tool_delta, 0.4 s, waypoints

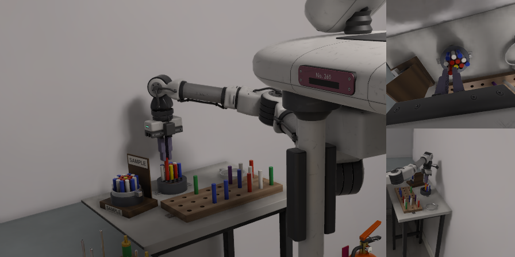R -114 462 1544, 0 100 -1, 83 0 56, 10. Camera 576, -1 24 97, 100 6 0

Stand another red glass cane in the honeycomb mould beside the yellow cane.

R500500521500500500518
